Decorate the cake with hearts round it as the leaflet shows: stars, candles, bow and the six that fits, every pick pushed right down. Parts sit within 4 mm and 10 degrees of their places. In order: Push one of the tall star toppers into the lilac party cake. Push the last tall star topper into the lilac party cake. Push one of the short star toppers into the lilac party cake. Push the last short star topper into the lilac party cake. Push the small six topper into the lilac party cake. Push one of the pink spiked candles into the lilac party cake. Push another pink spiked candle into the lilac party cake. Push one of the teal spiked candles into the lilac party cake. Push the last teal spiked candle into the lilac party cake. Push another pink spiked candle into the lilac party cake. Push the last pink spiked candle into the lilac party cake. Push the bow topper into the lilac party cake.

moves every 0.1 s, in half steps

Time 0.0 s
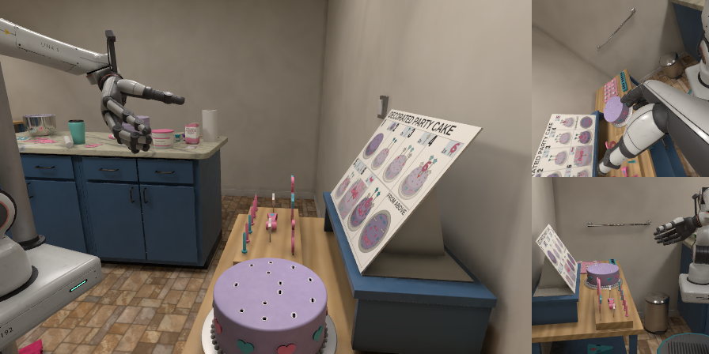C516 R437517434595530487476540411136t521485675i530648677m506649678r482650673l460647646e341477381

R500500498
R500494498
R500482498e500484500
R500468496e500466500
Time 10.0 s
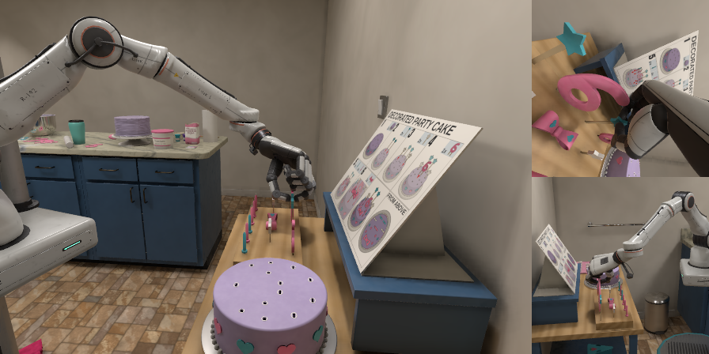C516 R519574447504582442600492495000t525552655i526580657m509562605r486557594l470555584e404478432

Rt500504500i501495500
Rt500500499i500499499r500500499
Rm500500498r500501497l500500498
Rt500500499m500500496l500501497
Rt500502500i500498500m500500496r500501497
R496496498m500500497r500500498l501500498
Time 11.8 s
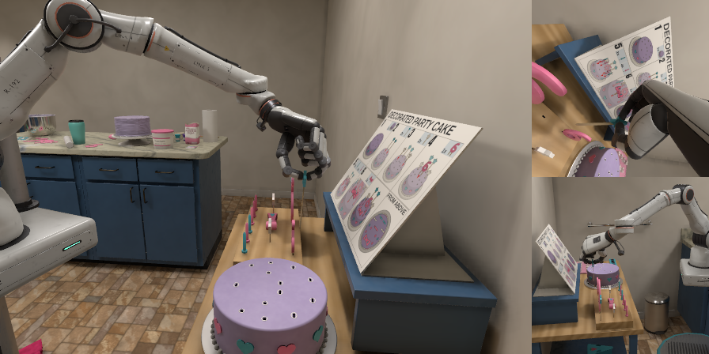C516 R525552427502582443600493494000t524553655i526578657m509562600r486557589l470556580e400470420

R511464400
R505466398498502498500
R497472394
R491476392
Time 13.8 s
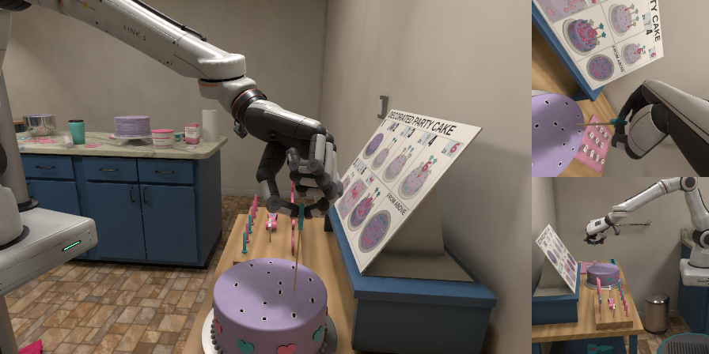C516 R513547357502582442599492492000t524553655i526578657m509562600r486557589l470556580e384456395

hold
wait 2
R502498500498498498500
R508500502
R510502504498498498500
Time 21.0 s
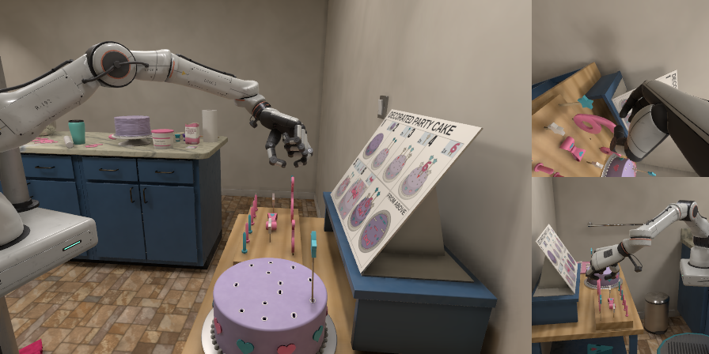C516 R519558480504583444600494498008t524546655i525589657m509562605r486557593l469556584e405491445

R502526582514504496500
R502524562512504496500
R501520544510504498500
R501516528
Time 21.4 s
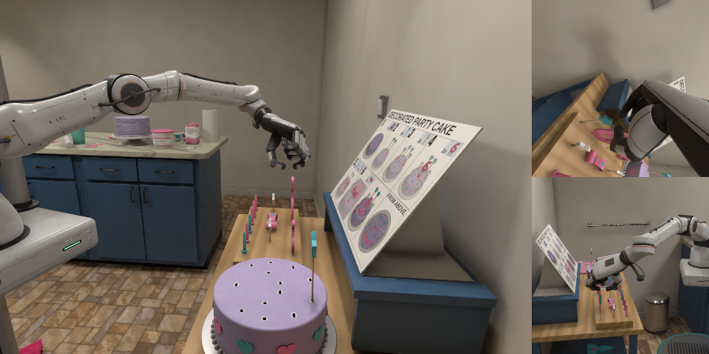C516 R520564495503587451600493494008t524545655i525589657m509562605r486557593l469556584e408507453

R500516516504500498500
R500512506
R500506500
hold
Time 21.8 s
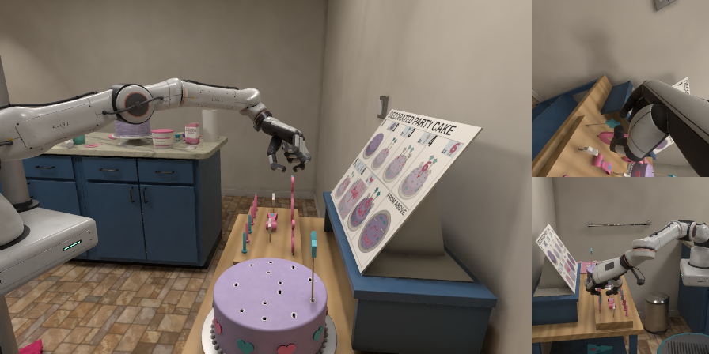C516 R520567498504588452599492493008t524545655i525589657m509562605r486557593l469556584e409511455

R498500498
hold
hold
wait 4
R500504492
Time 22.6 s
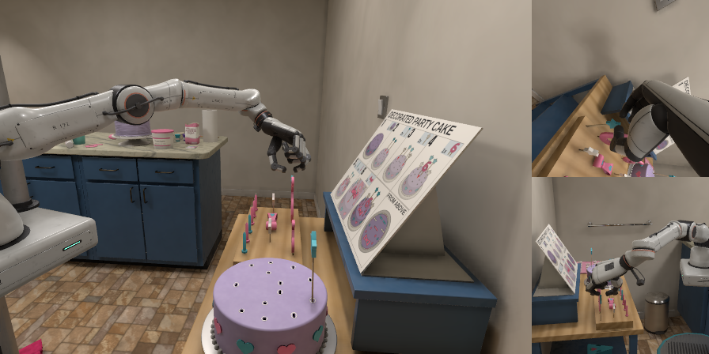C516 R521567498504588453599492493008t524545655i525589657m509562605r486557593l469556584e409512455

R502512486
R502520482
R502520482
R502518484
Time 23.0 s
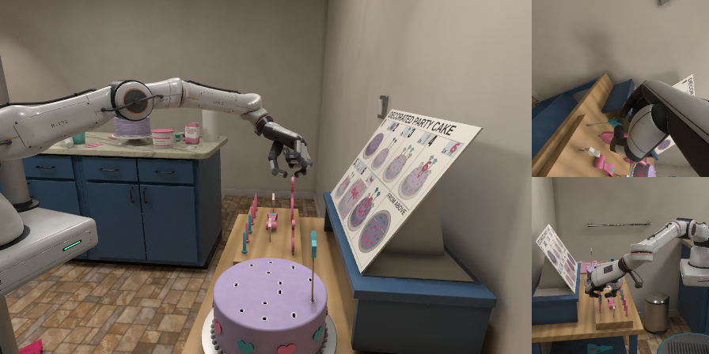C516 R522571495504588452599492493008t524546655i525589657m509562605r486557593l469556584e409509453

R502516488t500503500i500497500
R500510492t500505500i500495500
R498506492i500495500
Rt500503500i500495500
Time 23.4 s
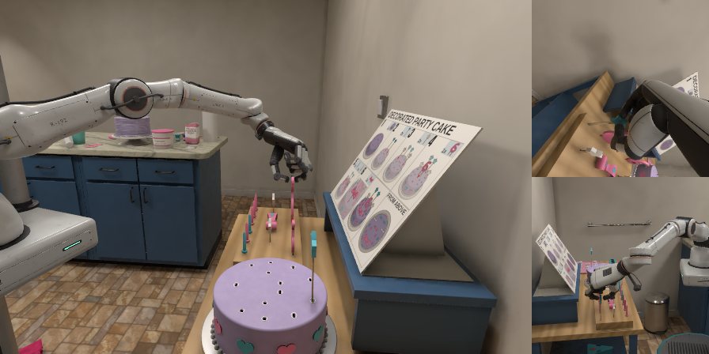C516 R522575493504588452599492493002t524550655i525585657m509562605r486557593l469556584e409507452

Rt500503500i500495500
Ri500495500
Rt500503500i501494500
Rt500504500i501494500
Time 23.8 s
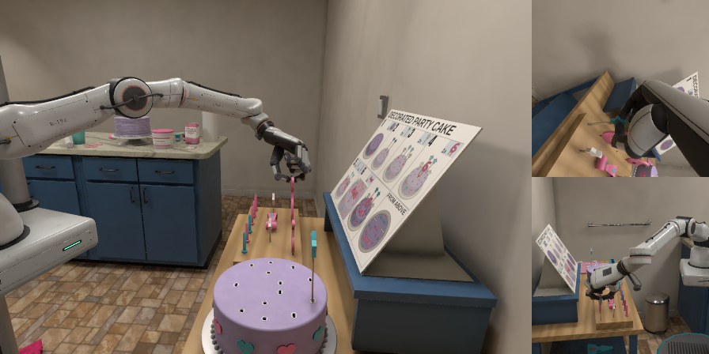C516 R522574493504588453599492493000t524553655i526579657m509562605r486557593l469556584e409507452

Rt500500499i500499499
Rt501501498i500498498m500500499r500500499l501500499
Rm500500497r500500497l501500498
Rt500502499m500500496l501500497
R498496498r500500497
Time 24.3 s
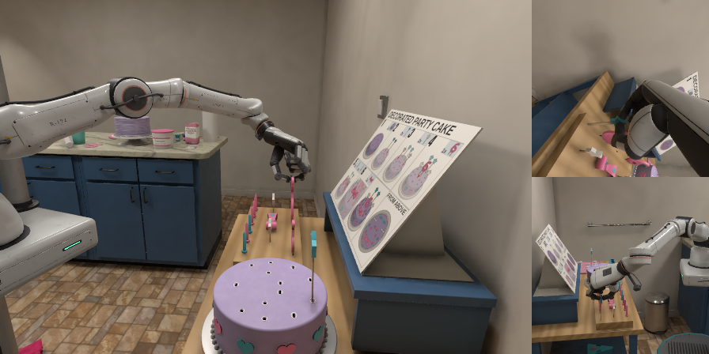C516 R522575493504588453599492493000t524553654i526578657m509562602r486557591l470556582e409507452

R498488498
R498478498
R496468498m500500499l500501499
R496464498
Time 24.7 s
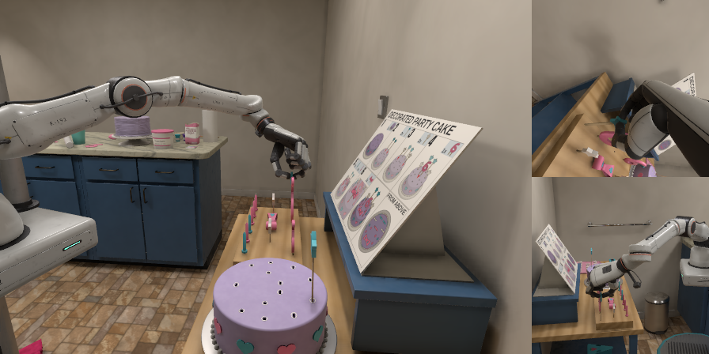C516 R522572493504588453599492493000t524553654i526578657m509562601r486557590l470556581e409506452

R496466498
R498470496
R504472490
R509470480
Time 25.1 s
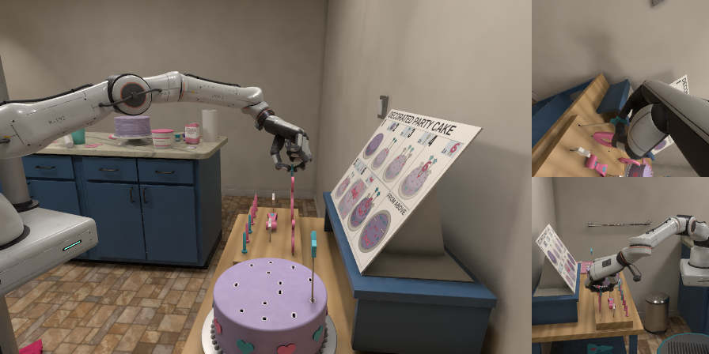C516 R523564492504588453599492494000t524553654i526578657m509562600r486557589l470557580e409505451

R517462464
R523452447
R530442431
R532436423
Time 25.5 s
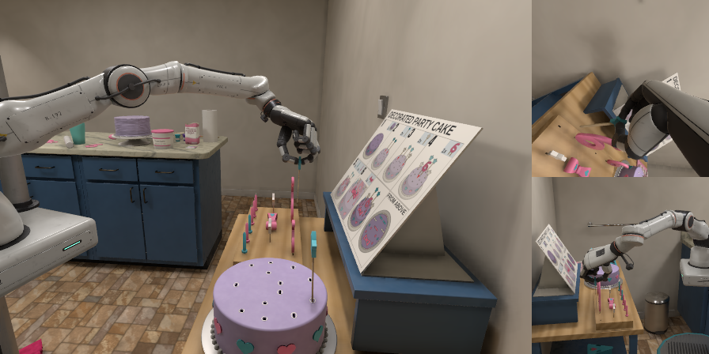C516 R528555482504588452599492493000t524553654i526578657m509562600r486557589l470557580e411499446

R532436415502502500500
R528440413
R526446409
R522448407
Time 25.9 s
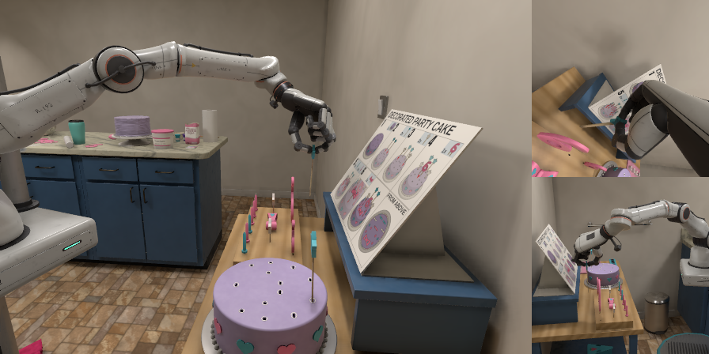C516 R535542463503588453599492493000t524553654i526578657m509562600r486557589l470557580e411490436

R517452402
R511460400
R505468396
R499474392
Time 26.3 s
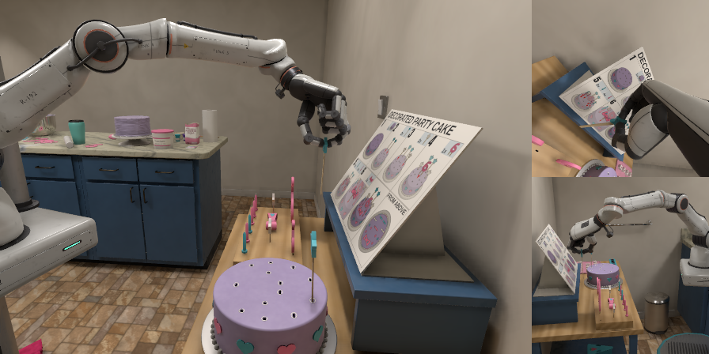C516 R538534440504588453599492493000t524553654i526578657m509562600r486557589l470557580e409479425

R491484394
R485494394
R479502393
R475506395
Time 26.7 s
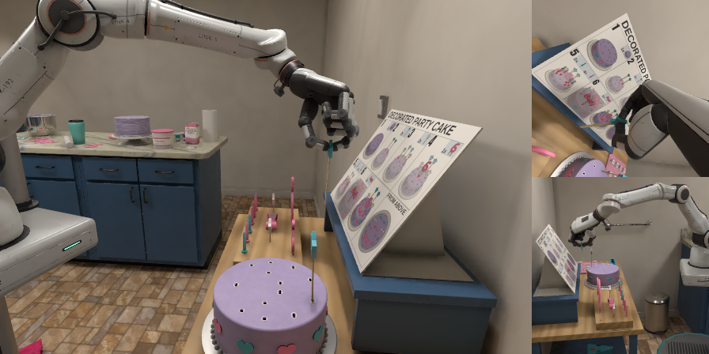C516 R536533417504588453599492493000t524553654i526578657m509562600r486557589l470557580e402469413

R471512395
R469518399
R465524399
R465526403
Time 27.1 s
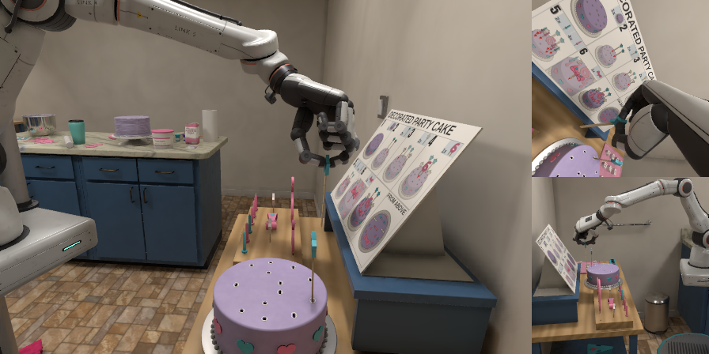C516 R530537394504588453599492493000t524553654i526578657m509562600r486557589l470557580e394461404

R463528405
R464530413
R468528431
R475524447
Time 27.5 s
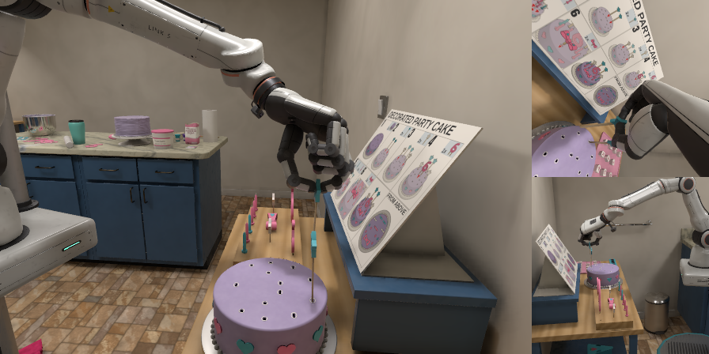C516 R522544376504588453599492493000t524553654i526578657m509562600r486557589l470557580e388458398

R481518464
R485514474
R490510484
R494506490
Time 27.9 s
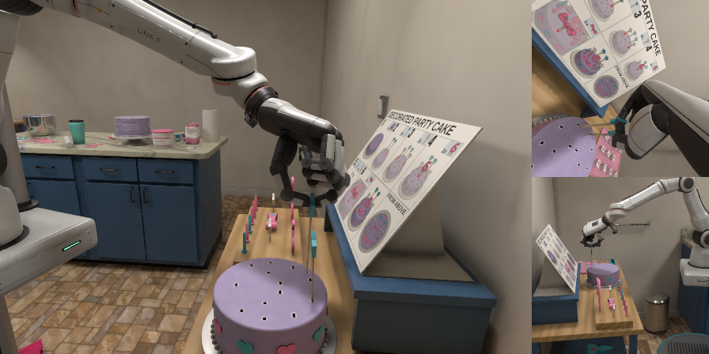C516 R520548370504588453599491493000t524553654i526578657m509562600r486557589l470557580e387457396

hold
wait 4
R496498498
hold
hold
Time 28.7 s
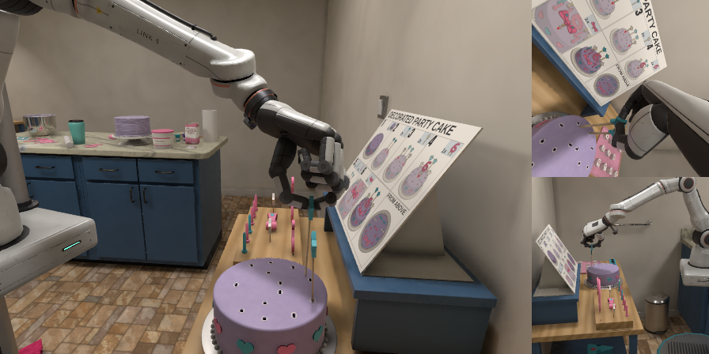C516 R519549369504588453599492492000t524553654i526578657m509562600r486557589l470557580e387457396

hold
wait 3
R500498506498500498500
R502500512
R502504516496500498500
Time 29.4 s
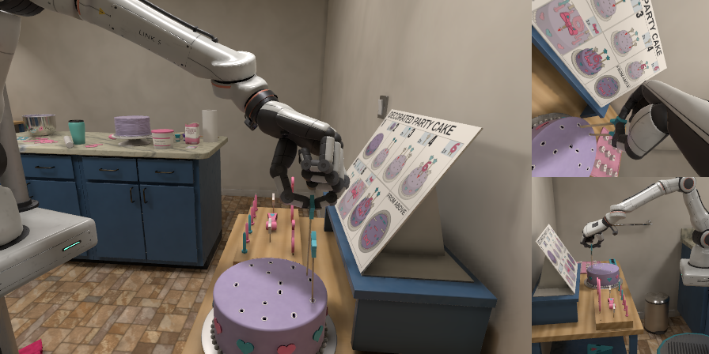C516 R520549371505588452599491492000t524553654i526578657m509562600r486557589l470557580e387457397

R502504514496500496500
R500504506498500498500
R500504498
R500504494
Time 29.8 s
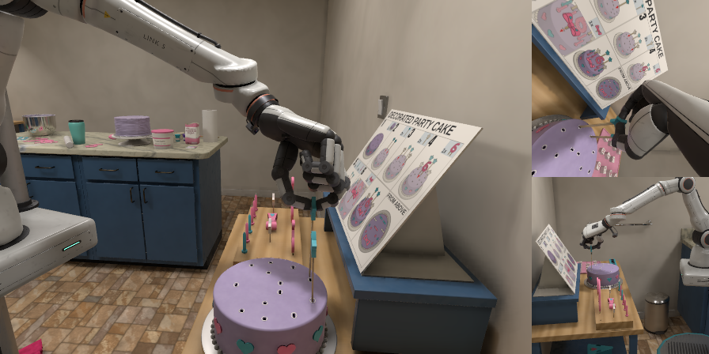C516 R521550372505587450599490492000t524553654i526578657m509562600r486557589l470557580e388458398

R500502496
R498500496
R498502496
R498504496
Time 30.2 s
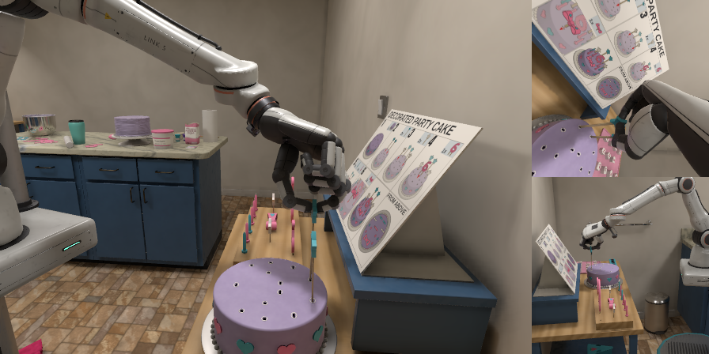C516 R521551372505587450599490492000t524553654i526578657m509562600r486557589l470557580e389458397

R498504500
R496502500
R496502500
hold
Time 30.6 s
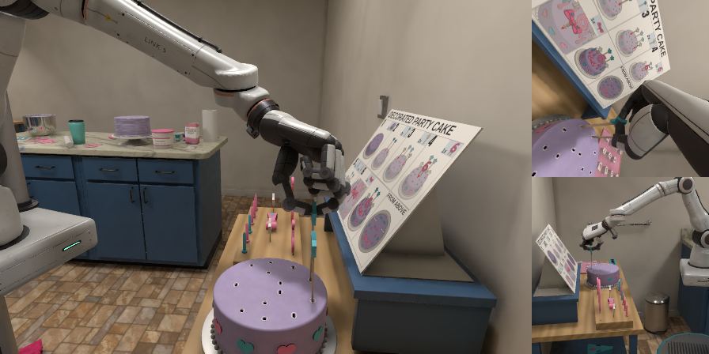C516 R521552372505587450599490492000t524553654i526578657m509562600r486557589l470557580e389458397

hold
hold
R496502498
R496508498
R498512498
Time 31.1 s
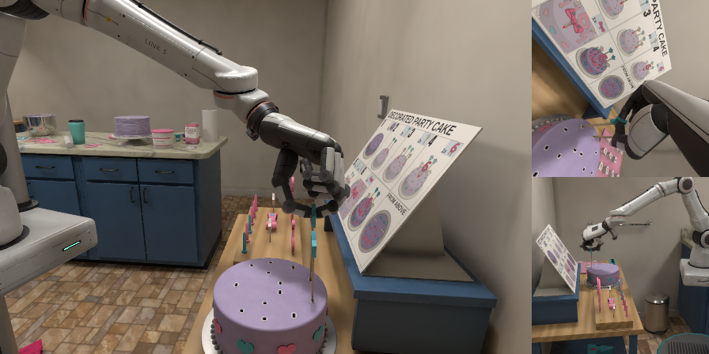C516 R521554372505587450599490492000t524553654i526578657m509562600r486557589l470557580e390458397

R498514500
R496514500
R496512500
R496510498
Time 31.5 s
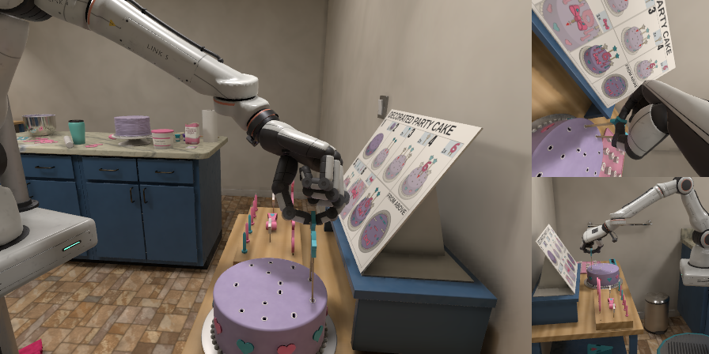C516 R521557372505587450599490492000t524553654i526578657m509562600r486557589l470557580e391459398

R498508498t501501500
R498504498i500499500
R498502498t500499500i500501500
Rt500499500i500502500
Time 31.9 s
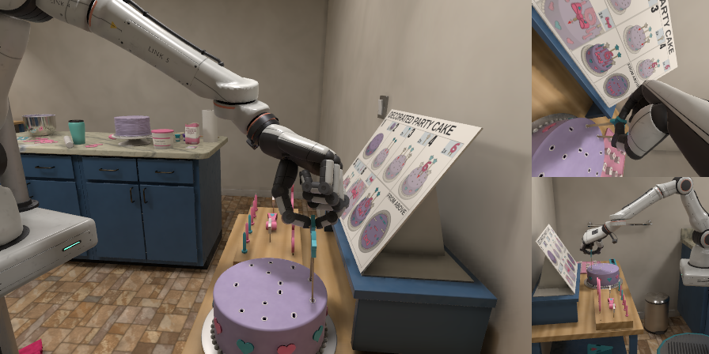C516 R521559372505587450599490492000t524552655i526579657m509562600r486557589l470557580e391460398

Rt500498500i500502500
Rt500497500i500503500
Rt500494500i499507500m500500501r500500501l500500501
Ri499507500m500500503r500500503l500499502
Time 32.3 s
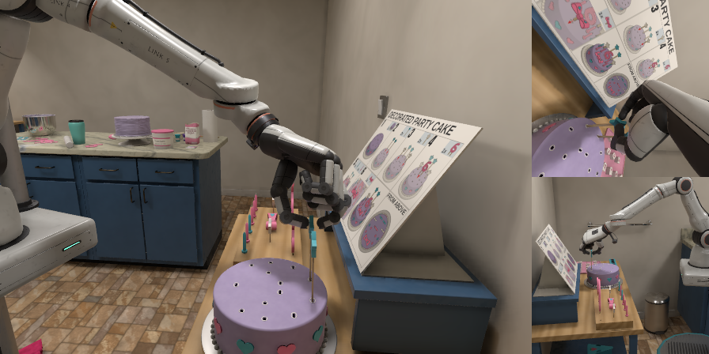C516 R521559372505587450599490492004t524547655i526584657m509562601r486557590l470557581e391460398

Rl500500502
R496496500m500500503r500500503l500500502
R496494500m500500502l500500502
R496494502
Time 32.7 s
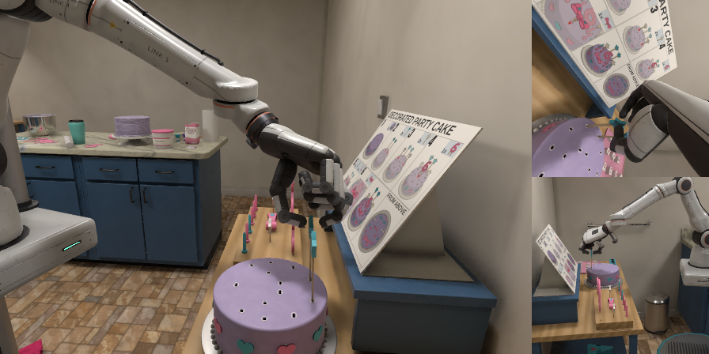C516 R521558372505587450599490492008t524545655i525588657m509562604r486557593l469556584e391459398

R496492502t500501500m500500501l501499501
R496488504
R494478510t500497500i499503499
R489464522498498498500t500491500i499508499
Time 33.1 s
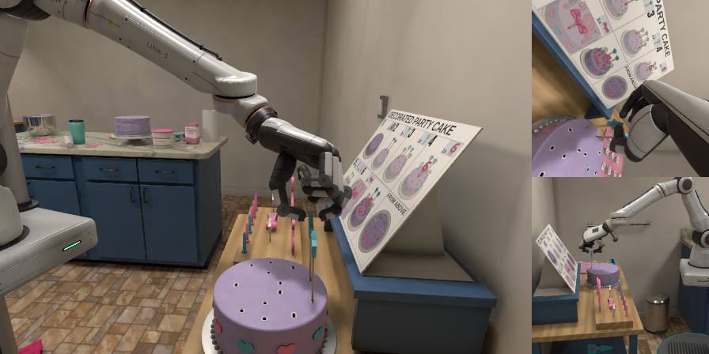C516 R520555374506587450599489493010t524544655i525589656m509562605r486557594l470555584e390459398

R485450536496492498500
R481444557494482500500
R480448575492472504500
R480462589490468506500
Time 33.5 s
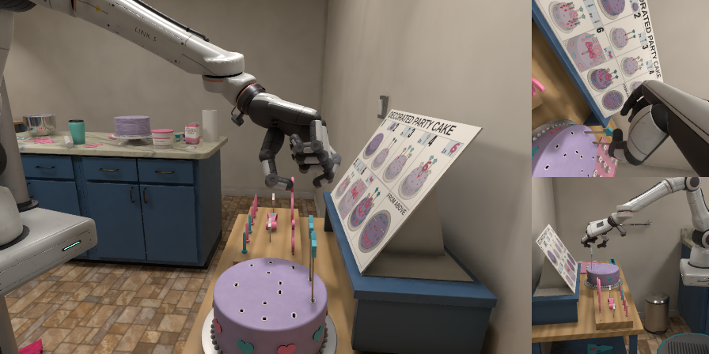C516 R517544388514584447599490509020t524537655i524596656m509562605r486557594l470555584e382455400

R481478597488466506500
R481492599488466506500
R480502595488466508500
R478506593488466508500
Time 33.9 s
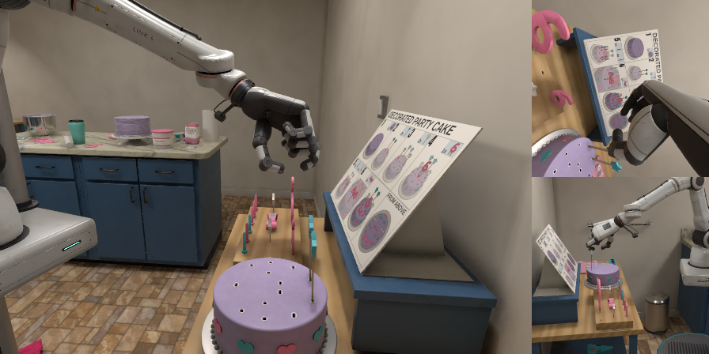C516 R514542409524579443593497535020t524537655i524596656m509562605r486557594l470555584e377453403

R476512593488466508500
R474516589488466508500
R474520587488466510500
R472522587488468508500
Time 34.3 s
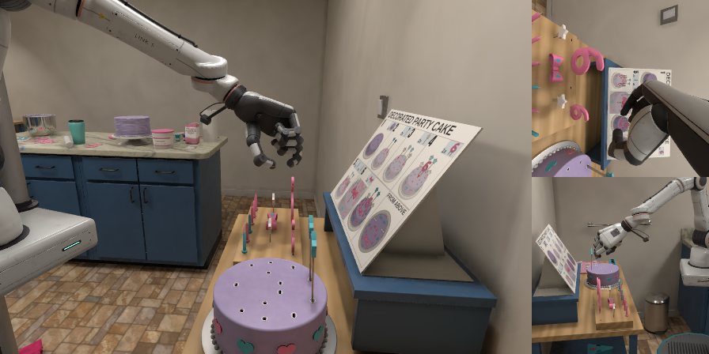C516 R510545429534574442581508558020t524537655i524596656m509562605r486557594l470555584e376453407

R472524585488468508500
R470526583486466508500
R468526581486466506500
R466528581486466506500
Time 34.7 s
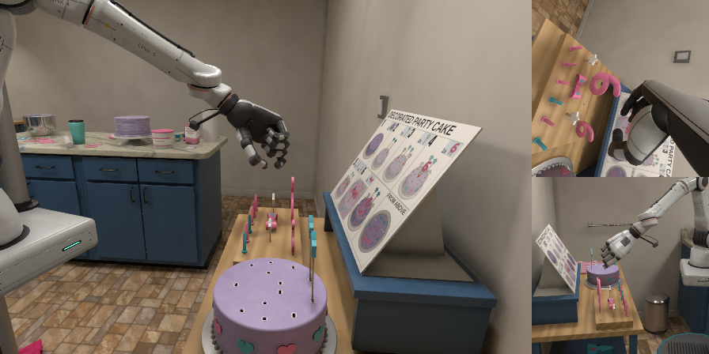C516 R505550446543570443566518573020t524537655i524596656m509562605r486557594l470555584e376454411

R468530579486466506500
R468532579488466506500
R468534577488468504500
R468536577486468504500
